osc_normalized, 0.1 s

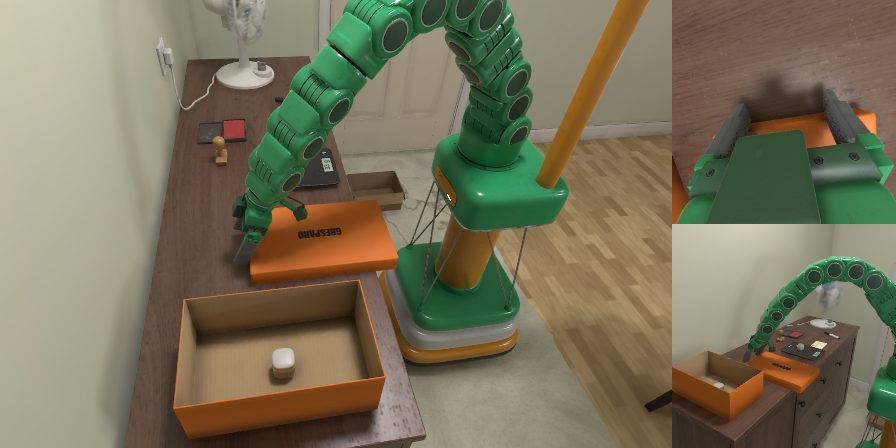R 743 251 34, 41 1 -91, 1 -100 -1, 94. Camera 680 931 734, -15 -70 -69, -98 17 4

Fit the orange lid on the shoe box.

[-0.001, 0.001, 0.045, -0.027, -0.008, 0.007, -0.99]
